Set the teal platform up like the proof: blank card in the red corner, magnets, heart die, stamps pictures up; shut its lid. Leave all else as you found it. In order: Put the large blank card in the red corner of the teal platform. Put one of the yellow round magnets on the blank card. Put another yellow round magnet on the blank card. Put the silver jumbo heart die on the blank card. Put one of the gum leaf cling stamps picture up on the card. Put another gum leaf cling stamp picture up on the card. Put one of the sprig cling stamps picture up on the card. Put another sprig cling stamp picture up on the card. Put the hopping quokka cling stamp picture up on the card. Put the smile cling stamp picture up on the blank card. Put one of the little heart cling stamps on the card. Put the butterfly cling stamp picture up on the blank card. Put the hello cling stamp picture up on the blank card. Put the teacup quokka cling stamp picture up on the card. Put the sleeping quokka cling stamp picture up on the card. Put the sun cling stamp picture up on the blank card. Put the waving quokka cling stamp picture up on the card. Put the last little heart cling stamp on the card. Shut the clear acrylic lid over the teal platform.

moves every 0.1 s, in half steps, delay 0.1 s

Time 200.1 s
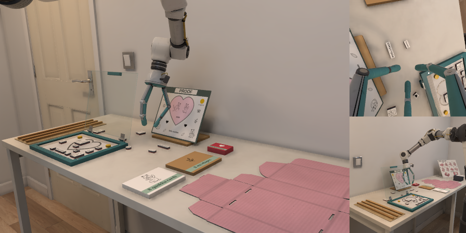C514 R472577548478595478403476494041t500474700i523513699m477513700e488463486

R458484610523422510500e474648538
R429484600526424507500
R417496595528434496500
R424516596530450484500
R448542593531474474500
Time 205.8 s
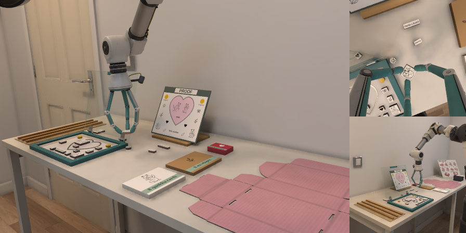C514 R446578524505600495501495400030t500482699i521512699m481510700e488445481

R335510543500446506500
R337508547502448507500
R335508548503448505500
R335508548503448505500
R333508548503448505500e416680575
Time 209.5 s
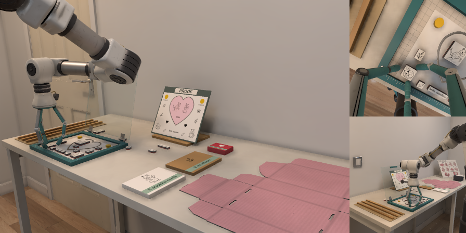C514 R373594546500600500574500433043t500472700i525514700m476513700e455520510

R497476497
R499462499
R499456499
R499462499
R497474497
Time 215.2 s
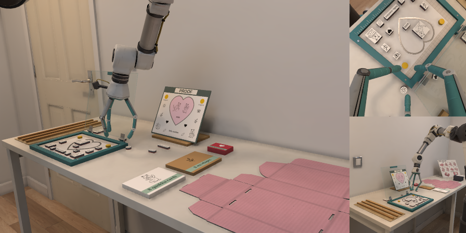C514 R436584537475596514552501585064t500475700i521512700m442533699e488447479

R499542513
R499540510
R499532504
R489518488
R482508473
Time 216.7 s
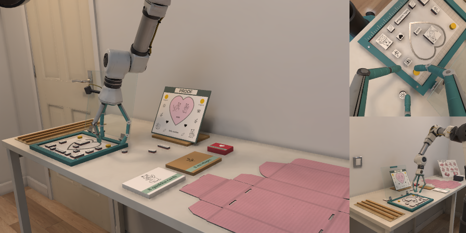C514 R431585529475596514552501585064t500475700i521512700m442533699e488445479

hold
hold
R497498497t500503500i498499500m503498500
R500498497500502497500m508496500
R505498497498504496500m511494500
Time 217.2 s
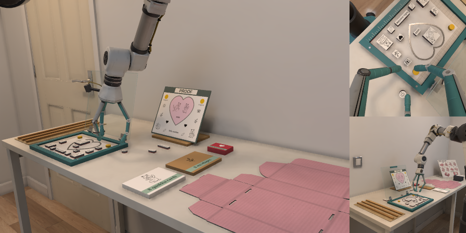C514 R431585529475596514552501585059t500478700i520511700m446531699e488445479

R510500495497506495500m511494500
R515500495494508492500m511494500
R518500495492508490500m511494500
R522500496489510488500m510494500
R528502496489512485500m510494500
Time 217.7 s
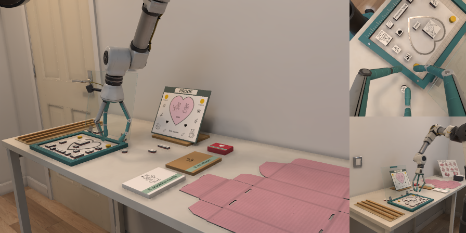C514 R435585528481597511556502583045t500478700i519511700m463521699e488444480

R534502495488514484500m510494500
R538502494489516482500m510494500
R538502494489514482500m510494500
R534502493489514482500t500502499i497498499m501499500
R529504494489512485500t500508498i490494497m506496498
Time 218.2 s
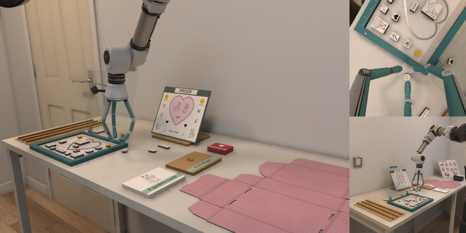C514 R443586527492600505564501577034t500478700i519511700m477513699e488445480

R524508494492510488500t500499500i501500500m503498500
R517510496495508490500i504502501
R511512497t500497501i503502501m499501501
R504510498498502496500t500499501i502501501m501500501
R500508497
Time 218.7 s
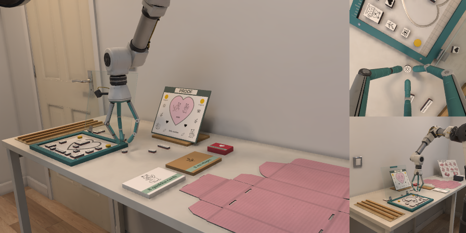C514 R448588526499600501569500573031t500479700i518510699m480512699e488449481

R497504497t500499500
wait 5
R499498499
hold
hold
hold
R497504497500498500500t500501500i499500500m501499500
R498514496500494500500
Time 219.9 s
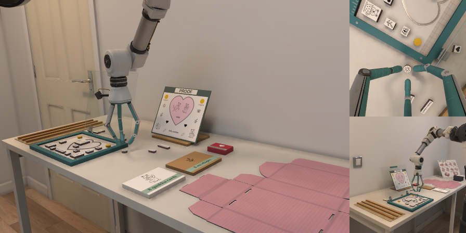C514 R449589526500600500569500573031t500478700i519511700m481511700e488450482

R500526497500488500500
R499534499500486500500
R499532499500488500500
R497526497
R497516497
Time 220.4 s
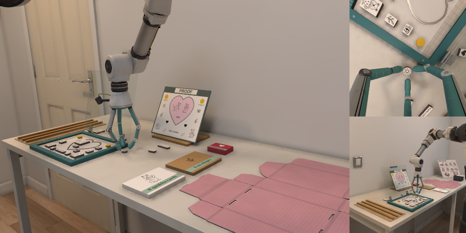C514 R449595526500600500563500578029t500479700i518510700m482510700e489455483

hold
hold
hold
hold
R497498497t500505500i495497500m505497500
R497500497
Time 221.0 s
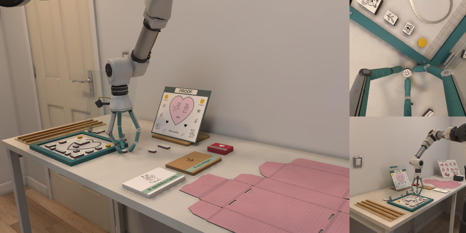C514 R449597526500600500563500578026t500480700i517510700m483510700e489457483

Rt500505500i495497500m505497500
Rt500505500i495497500m505497500
Rt500502499i498499499m503498499
R497496497t500505498i493496497m508495497
R497486497i492495496m508495496
R494468500t500506498
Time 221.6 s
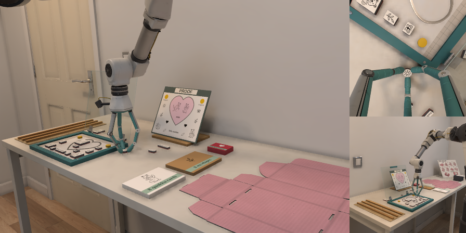C514 R449597526500600500563500578018t500484699i513507699m487507700e489457483

R479442508i493496497m507496497
R457426523500502500500i493497498
R420434544500506500500
R391454564499510499500
R369476576499510499500
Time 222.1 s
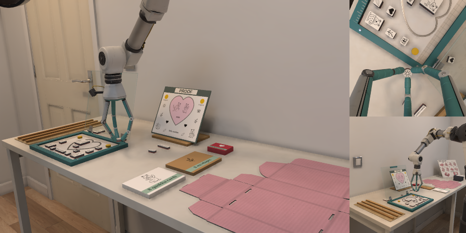C514 R439585532500600500564500576018t500485699i513508699m487508699e489457483

R361488582500510500500
R360494584500510500500e457674563
R360496584501512499500
R360496584501512499500
R360498581501512499500
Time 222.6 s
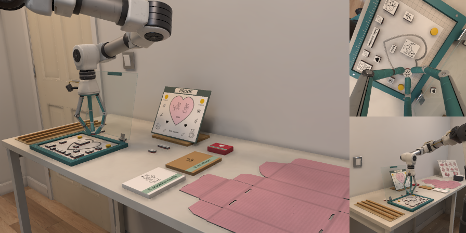C514 R411584550500600500570501571018t500485699i513508699m487508699e479493497

R371504575501510499500
R386510564501508499500
R420520544
R455528524
R482524508
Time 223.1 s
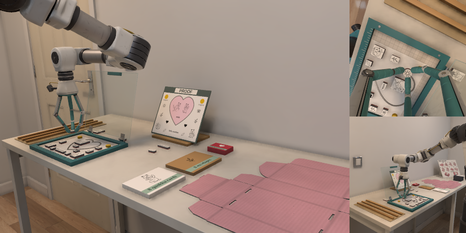C514 R390587563501600499574500567018t500485699i513508699m487508699e462510511

hold
hold
hold
hold
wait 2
R497506495501502501500
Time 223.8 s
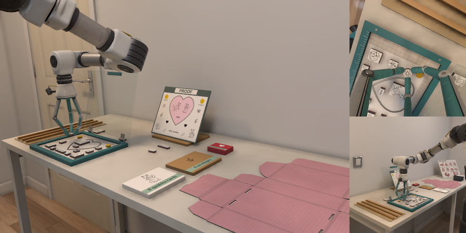C514 R389589563500600500574500567018t500485699i513508699m487508699e461511511

R497516492501504501500
R497524492
R498524496
R499520499500502500500
R499514499
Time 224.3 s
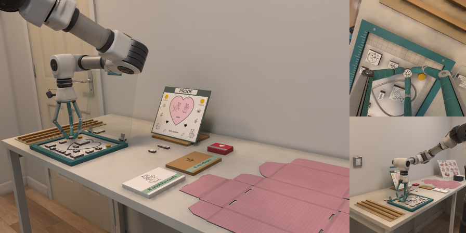C514 R389593563500600500575500566018t500485699i513508699m487508699e461512510

hold
hold
hold
hold
Rt500502500i496498499m504497499
R497496497t500499500i500500501m500500501
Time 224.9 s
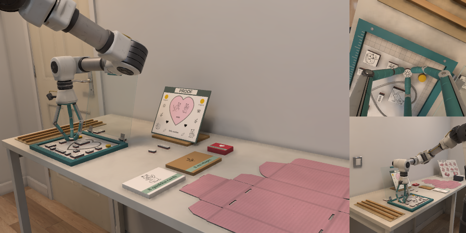C514 R389595563500600500576500566018t500484699i513508700m487508700e461513510

Ri501500500m499501500
R499492499t500499500i501501500m499501500
R500482497t500498500i502501499m498501499
R500468497t500497500
R500460497t500498500i503501500m498501500
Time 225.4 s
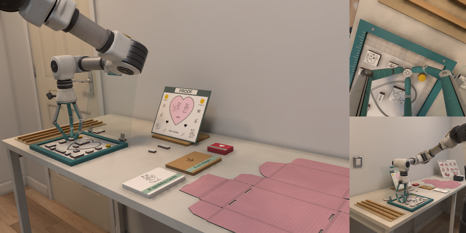C514 R389592562500600500575500566024t500481699i515509699m484509699e461512510

R499458499i502501500
R499468499
hold
hold
hold
